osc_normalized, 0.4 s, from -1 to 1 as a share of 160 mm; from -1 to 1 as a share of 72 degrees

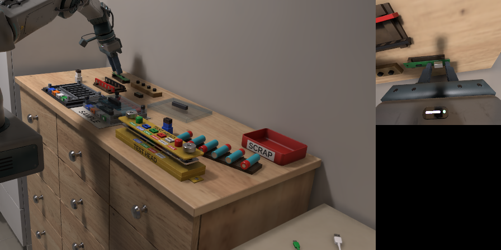R 709 406 935, 33 -6 -94, 18 98 0, 34. Base. Camera -175 -923 1336, 65 67 -36, 74 -67 7

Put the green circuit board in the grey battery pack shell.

[0.002, 0.001, -0.010, 0.000, 0.000, 0.000, 1.00, 0.000, 0.000, 0.000]
